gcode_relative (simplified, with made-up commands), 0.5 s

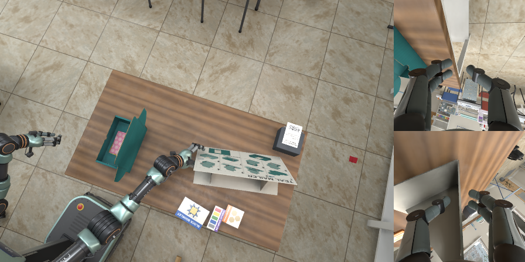R 793 -466 91, 60 -38 -71, 80 32 50, 33, tips 0 -26 146, 12 25 147, -12 24 147. L 514 185 101, 47 -17 -86, -3 98 -21, 25, tips 0 22 145, 12 -21 146, -12 -20 146. Base. Camera 616 -557 1327, 21 13 -97, 50 -87 -1

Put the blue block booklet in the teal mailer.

T1 G91 G1 X-33.3 Y19.6 Z36.9 A0.5 B0.2 C0.0 S33.4
